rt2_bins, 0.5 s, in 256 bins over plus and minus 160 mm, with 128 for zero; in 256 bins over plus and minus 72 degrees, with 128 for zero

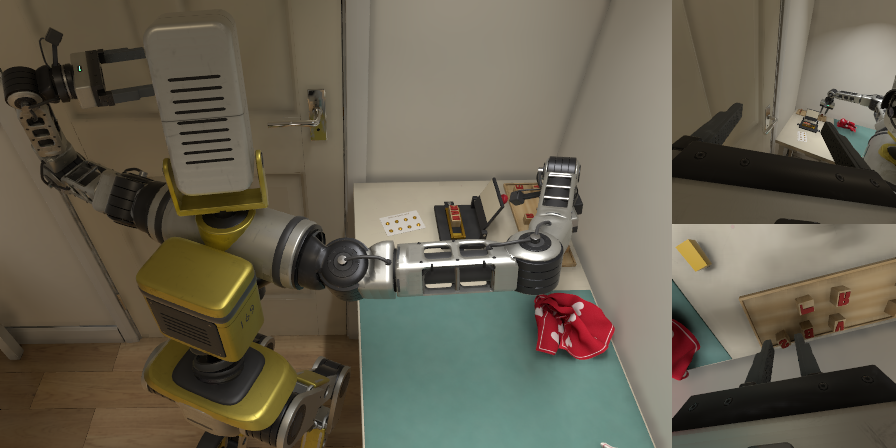R 477 -555 65, 18 -18 -97, 90 43 9, 30. L 215 267 445, 70 -71 -7, -71 -69 -12, 110. Base. Camera -474 -446 974, 63 29 -72, 40 -92 -2

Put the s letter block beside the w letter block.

0 133 115 122 134 139 152 186 128 128 128 128 128 128 0 128 128 128
